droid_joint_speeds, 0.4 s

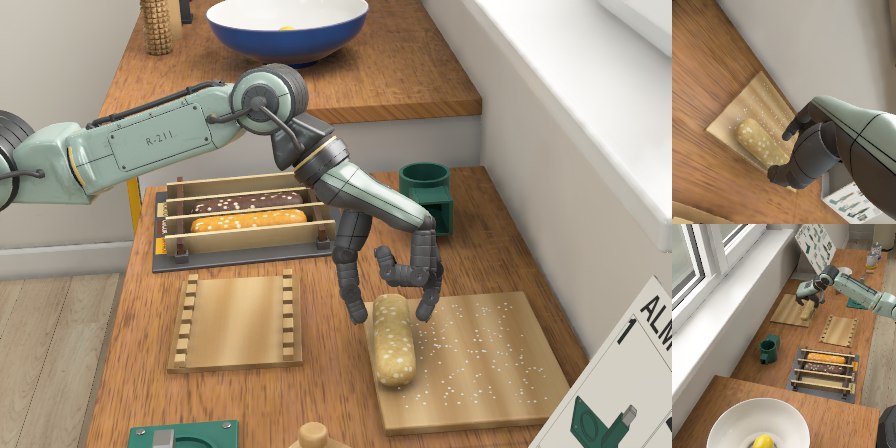R joints 22 22 88 -13 -70 -15, 662 -294 865, -10 -36 -93, 97 -26 0, 32, tips 20 21 149, 20 91 150, 8 53 89, -14 48 79. Torso joints 655. Camera 384 -1215 1433, 21 88 -44, 97 -25 -4

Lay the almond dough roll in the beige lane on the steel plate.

[0.00, -0.03, -0.08, -0.01, 0.12, 0.03, 0.72, 0.000, 0.000, 0.000, 0.000, 0.000, 0.000, 0.000, 0.000, 0.000, 0.000, 0.000, 0.000, 0.000]
